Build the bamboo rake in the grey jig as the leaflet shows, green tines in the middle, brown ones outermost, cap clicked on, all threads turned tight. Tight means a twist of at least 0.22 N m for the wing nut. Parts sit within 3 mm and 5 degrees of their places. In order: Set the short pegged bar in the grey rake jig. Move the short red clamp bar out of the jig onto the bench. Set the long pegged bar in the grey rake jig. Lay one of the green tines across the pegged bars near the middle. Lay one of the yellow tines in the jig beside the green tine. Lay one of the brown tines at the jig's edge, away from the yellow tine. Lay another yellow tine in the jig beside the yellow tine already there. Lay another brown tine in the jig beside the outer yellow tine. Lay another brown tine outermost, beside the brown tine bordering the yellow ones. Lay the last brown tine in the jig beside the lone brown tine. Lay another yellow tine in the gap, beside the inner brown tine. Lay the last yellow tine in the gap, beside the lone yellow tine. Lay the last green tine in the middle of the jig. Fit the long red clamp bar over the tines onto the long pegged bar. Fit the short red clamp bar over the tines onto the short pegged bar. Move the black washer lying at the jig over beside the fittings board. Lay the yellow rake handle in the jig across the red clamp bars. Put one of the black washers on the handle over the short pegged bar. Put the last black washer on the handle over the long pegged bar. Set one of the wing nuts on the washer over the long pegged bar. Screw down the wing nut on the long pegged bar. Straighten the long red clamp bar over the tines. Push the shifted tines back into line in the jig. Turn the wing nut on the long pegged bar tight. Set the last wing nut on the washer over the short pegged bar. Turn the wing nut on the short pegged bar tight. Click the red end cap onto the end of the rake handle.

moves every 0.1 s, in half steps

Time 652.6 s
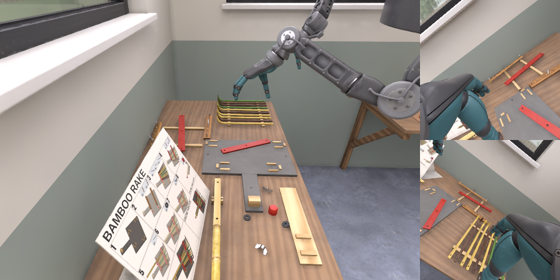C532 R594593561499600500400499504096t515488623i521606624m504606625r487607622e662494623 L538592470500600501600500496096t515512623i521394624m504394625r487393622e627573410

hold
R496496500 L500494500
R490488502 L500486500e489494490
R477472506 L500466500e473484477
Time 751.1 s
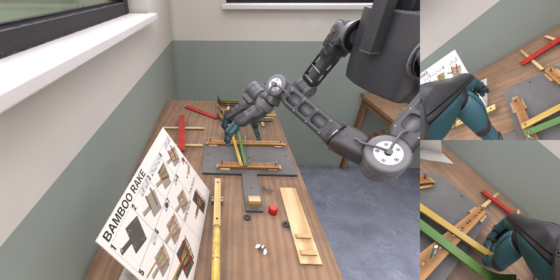C532 R525659518500600502400501493015t515532624i524561625m506561625r490542556e624625569 L529625447500600500599500513096t515512623i521394624m504394625r487393622e607598378

Ri500501500r500499505
R500498500r500498506
R500492500r500499506
R500486500t500499500
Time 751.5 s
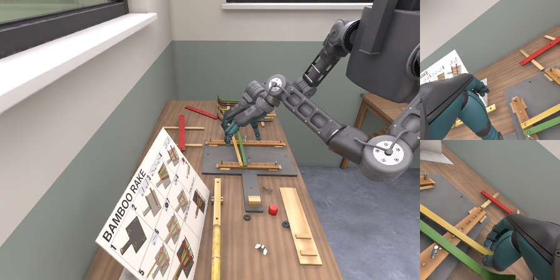C532 R526658518500600502400500493016t515532624i524562625m506563625r490540564e624624569 L529625447500600500599500513096t515512623i521394624m504394625r487393622e607598378

R499484502r500500503
R499484502
hold
hold
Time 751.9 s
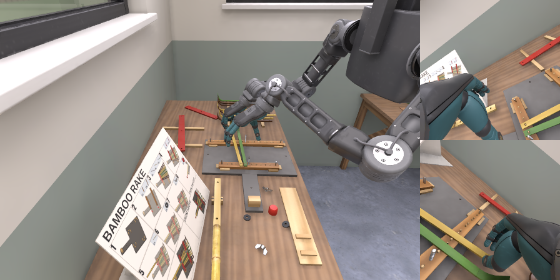C532 R525655518500600502400501493017t514531624i524562625m506563625r490540566e623624570 L529625447500600500599500513096t515512623i521394624m504394625r487393622e607598378

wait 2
R500492500e499490502 L500492500e500492500
R500478500e499476502 L500478500e500478500
R500462500e499462502 L500464500e500462500
R500452500e497456501 L500452500e498456499
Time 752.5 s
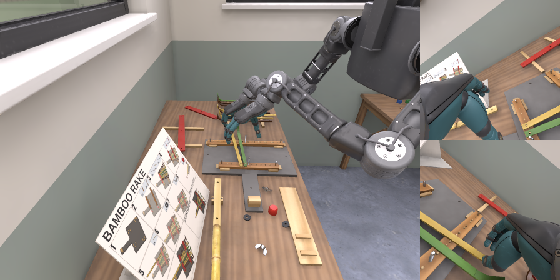C532 R525651518500600502400501493017t514531624i524562625m506563625r490540566e623620570 L529621447500600500599500513096t515512623i521394624m504394625r487393622e607594378

R500446500e496456500 L500446500e497454501
R500450500e498456499 L500450500e497456501
R500452500e498456499 L500454500e499456502
R500456500e500456500 L500456500e500456500
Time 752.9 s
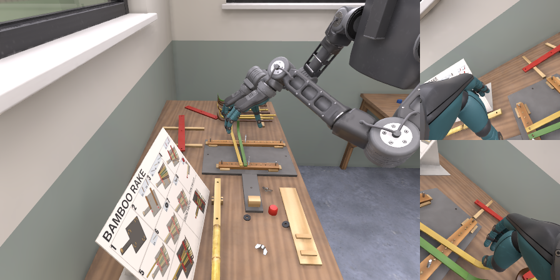C532 R526641518500600502400501493017t514531624i524562625m506563625r490540566e623611570 L529610447500600500599500513096t515512623i521394624m504394625r487393622e607585378

R500458500e500456500 L500458500e500456500
R500460500e500456500 L500458500e500456500
R500460500e500456500 L500460500e500458500
R500458500e500456500 L500458500e500458500
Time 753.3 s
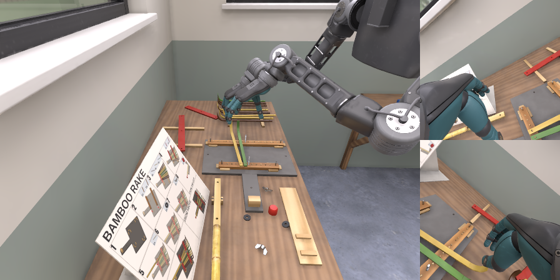C532 R526632518500600502400501493017t514531624i524562625m506563625r490540566e623602570 L529602447500600500599500513096t515512623i521394624m504394625r487393622e607576378

R500458500e500456500 L500460500e500458500
R500466500e503458499 L500466500e503460499
R500482500e503470499 L500482500e503472499
hold
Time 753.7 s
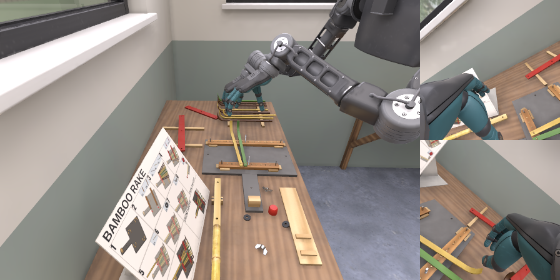C532 R525625518500600502400500493017t514531624i524562625m506563625r490540566e623594570 L529595447500600501599500513096t515512623i521394624m504394625r487393622e607568378

hold
hold
hold
Ri500501500
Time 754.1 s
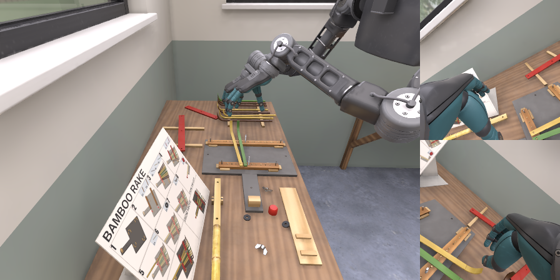C532 R526625518500600502400501493017t514531624i524562625m506563625r490540566e623594570 L529595447500600500599500513096t515512623i521394624m504394625r487393622e607568378

R500502504500496500500
R499506511500490500500
R496514521501480498500
R494522529499470497500
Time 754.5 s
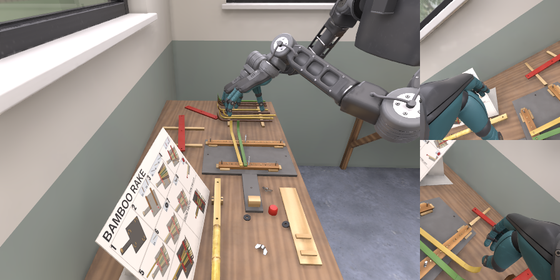C532 R525627520501600503402501483017t514531624i524563625m506563625r490540566e623592573 L529595447500600500599500513096t515512623i521394624m504394625r487393622e607568378

R491530540498458499500
R491536549498450499500
R490544560498440499500
R489548566498434499500
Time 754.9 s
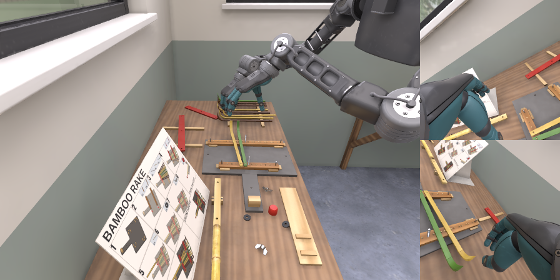C532 R523635531501600502415502447017t514531624i524563625m506563625r490540566e622585585 L529595447500600500599500513096t515512623i521394624m504394625r487393622e607568378

R487548570497430501500
R485548569497430501500
R485548569498430499500
R487548565498430499500
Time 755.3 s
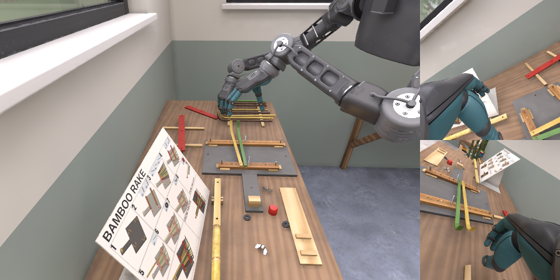C532 R521645546501600502450502413017t514531624i524563625m506563625r490540566e615578591 L529595447500600500599500513096t515512623i521394624m504394625r487393622e607568378

R488546559498434499500
R489544553497442501500
R491538545499454502500
R493532535500464500500
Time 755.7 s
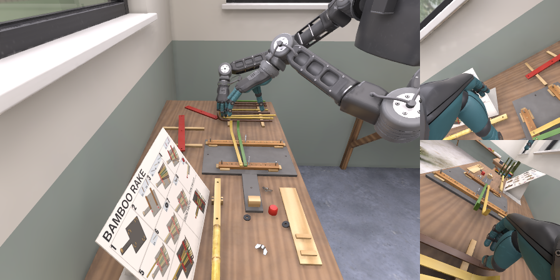C532 R519654556500600500485500401017t514531624i524563625m506563625r490540566e603576583 L529595447500600500599500513096t515512623i521394624m504394625r487393622e607568378

R495526522503476499500
R496520512502486501500
hold
R501504503500498500500
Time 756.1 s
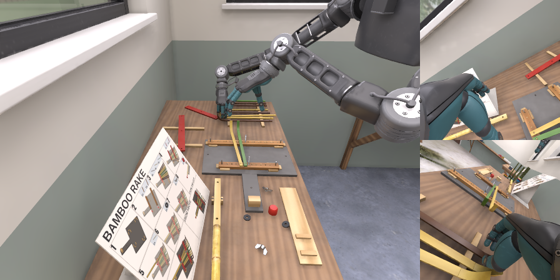C532 R518657558500600500495500400017t514531624i524563625m506563625r490540566e597575578 L529595447500600500599500513096t515512623i521394624m504394625r487393622e607568378

R500500500
hold
hold
hold
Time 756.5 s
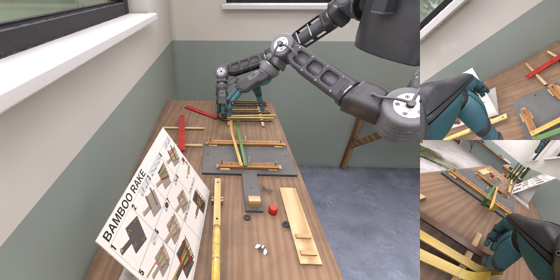C532 R518657558500600500495500400017t514531624i524563625m506563625r490540566e597575578 L529595447500600500599500513096t515512623i521394624m504394625r487393622e607568378

R502510501
R503522499
R502528496
R501526498t501504500i500496500m500495500
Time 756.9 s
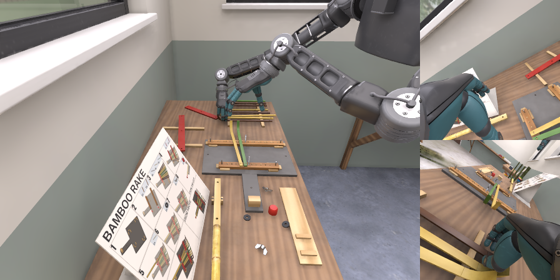C532 R519662558500600500495500400017t515531624i524563625m506563625r490540566e596576576 L529595447500600500599500513096t515512623i521394624m504394625r487393622e607568378

R500518500
Rt500504500i500496500m500495500
Rt500499500i500495500m500499500
Ri500497500
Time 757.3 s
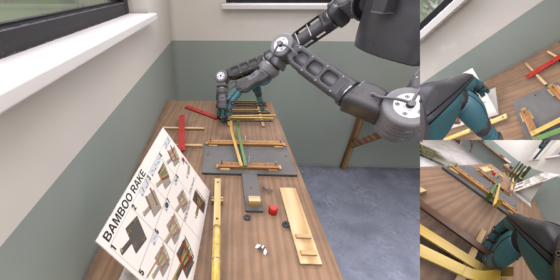C532 R519663558500600500495500400011t515532625i524558626m506559626r490540566e595576574 L529595447500600500599500513096t515512623i521394624m504394625r487393622e607568378

Rt501506498i499499499m500497498
Rt501514496i499497498m500494497r500500497
Rt502518495i499495498m499492497
Rt501515495i499494498r500500497
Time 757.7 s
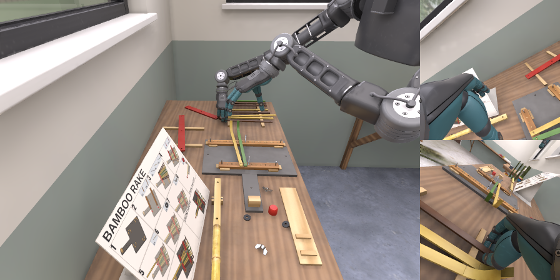C532 R519663558500600500495500400008t516535624i524559625m506558625r490540563e595576574 L529595447500600500599500513096t515512623i521394624m504394625r487393622e607568378

Ri499493498r500500497
Rm500492496r500500497
Rr500500497
R500498500
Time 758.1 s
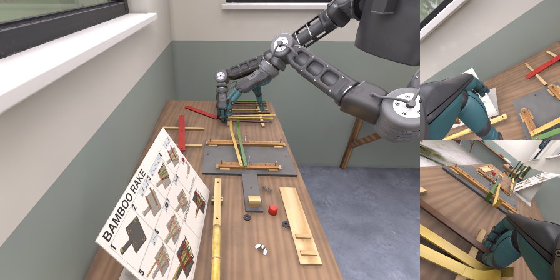C532 R519663558500600500495500400008t516535624i524558625m506558625r490540559e595576574 L529595447500600500599500513096t515512623i521394624m504394625r487393622e607568378

R500488500r500501497
R499476502
R499462502
R503450499m499493497r500501499
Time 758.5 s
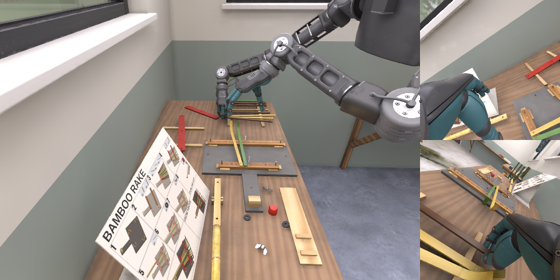C532 R518657558500600500495500400008t515535624i524558625m506557625r490541557e597576577 L529595447500600500599500513096t515512623i521394624m504394625r487393622e607568378

R511432492500508500500
R522422484501518498500
R543432473501536498500r500501499
R561452459500552500500 L500500500
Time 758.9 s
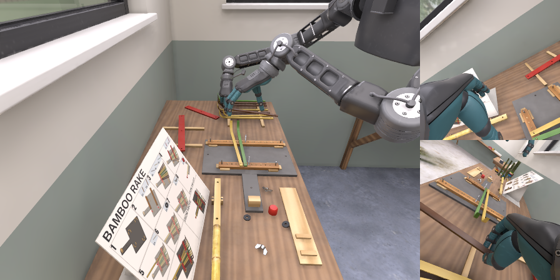C532 R524643554500600502477502403008t515535624i524558625m506557625r490542556e609575590 L529595447500600501599500513096t515512623i521394624m504394625r487393622e607568378

R576474447499562502500
R582488441499566502500
R585496435497570501500e602510525
R585498434497572501500e609534493
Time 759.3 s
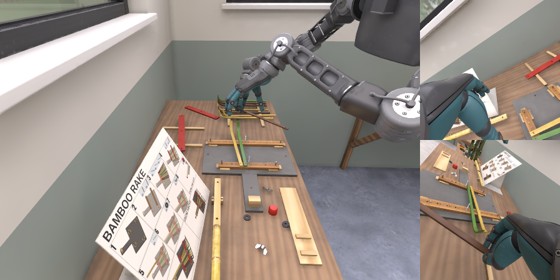C532 R541641542500600502435501424008t515535624i524558625m506557625r490543556e630574600 L529595447500600501599500513096t515512623i521394624m504394625r487393622e607568378

R588500433498574499500e616554462
R586498436500574500500e619566433
R583500439502576501500
R582500441502576501500
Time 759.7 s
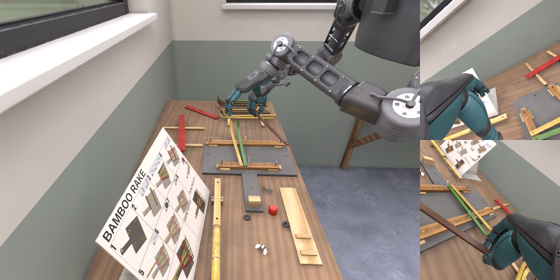C532 R558641529500600502406501467008t515535624i524558625m506557625r490543556e655587588 L529595447500600501599500513096t515512623i521394624m504394625r487393622e607568378

R582500441502574501500
R583502443502572501500e608528362
R577508445502566501500t500514495e576510395
R566514450503558499500e542502436
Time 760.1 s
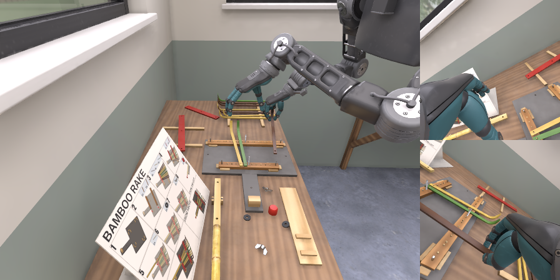C532 R575642518500600502401500516008t515535624i524558625m506558625r490543556e676593562 L529595447500600500599500513096t515512623i521394624m504394625r487393622e607568378

R548524464503544499500e513502471
R532536476502528501500e498504490
R517540489502514501500e493504501
R506532496
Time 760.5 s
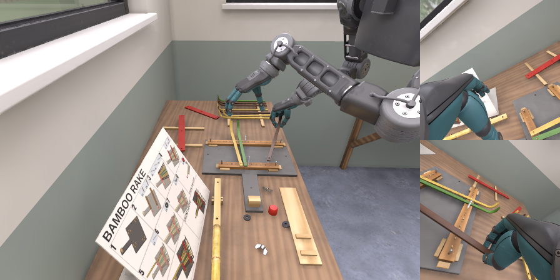C532 R581649513500600503406499534008t515535624i524558625m506558625r490543556e678594558 L529595447500600500599500513096t515512623i521394624m504394625r487393622e607568378

R500518500
R500508500
R500502500
hold
